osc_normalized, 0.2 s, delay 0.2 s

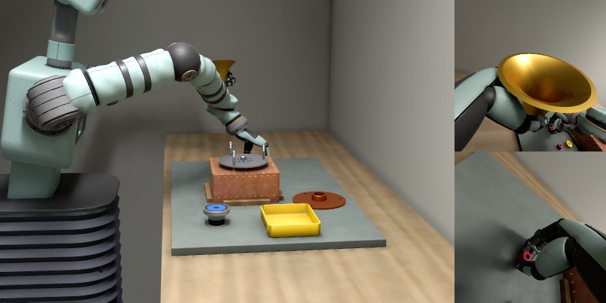R 579 67 873, 0 0 -100, 94 -34 0, 8, tips 13 29 104, 19 50 105, 6 50 105. L 498 304 1078, 0 -95 -31, -100 0 0, 28, tips 13 -19 104, 20 -58 105, 6 -59 105. Base. Camera 349 -1661 1363, 8 97 -25, 100 -9 -1

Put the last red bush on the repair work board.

[0.000, 0.000, 0.000, 0.000, 0.000, 0.000, 0.71, 0.000, -0.016, 0.002, -0.002, 0.007, 0.001, 0.002, 0.010, 0.000, 0.000, 0.000, 0.000, 0.000, 0.000, 0.000, 0.68, 0.000, 0.000, 0.000, 0.000, 0.000, 0.000, 0.000, 0.000, 0.000, 0.000, 0.000, 0.000]
